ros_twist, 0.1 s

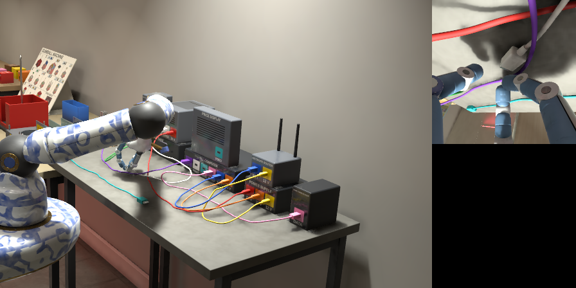R 472 189 32, -17 44 -88, -92 -39 -2, 17, tips 0 -36 147, 6 3 145, -7 3 146. Base. Camera -424 -1419 653, 59 75 -28, 80 -60 6

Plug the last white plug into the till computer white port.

twist: {linear: {x: -0.008, y: 0.029, z: -0.038}, angular: {x: 0.00, y: 0.00, z: 0.00}}
gripper: {position: 0.014}
thumb: {thumb_x: 0.000, thumb_y: 0.000, thumb_z: 0.000}
index: {index_x: 0.000, index_y: 0.000, index_z: 0.000}
middle: {middle_x: 0.000, middle_y: 0.000, middle_z: 0.000}
cmd_vel: {linear: {x: 0.000, y: 0.000}, angular: {z: 0.00}}
